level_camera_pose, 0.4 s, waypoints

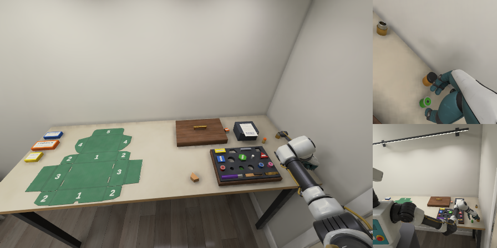R 549 649 453, -1 100 0, 96 1 28, 37, tips 14 21 124, 24 72 125, 7 73 126, -10 40 66, -21 39 59. Base. Camera 706, 0 63 77, 100 0 0
R637662363499600500596501528037t500500500i500500500m500500500r500500500l500500500 B500500500

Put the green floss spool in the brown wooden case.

R638669363
